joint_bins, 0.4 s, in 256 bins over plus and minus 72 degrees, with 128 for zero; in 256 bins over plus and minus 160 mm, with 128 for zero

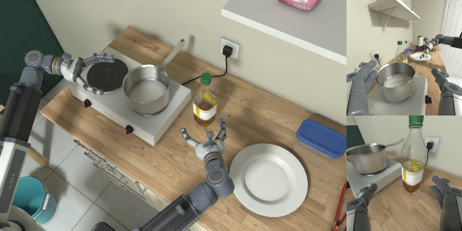R joints 19 99 126 62 -69 19, 724 -187 158, 66 64 -38, 70 -71 2, 117, tips 0 -67 147, 12 67 148, -12 67 148. L joints 24 103 162 83 -92 5, 667 185 264, 41 -90 -13, -91 -39 -14, 118, tips 0 68 146, 12 -67 148, -12 -67 148. Torso joints 566. Camera 307 -434 1067, 38 34 -86, 57 -82 -7

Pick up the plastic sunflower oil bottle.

126 121 151 138 136 121 231 128 128 128 128 128 128 128 128 128 124 134 131 120 129 107 219 128 122 128 128 133 128 128 133 128 128
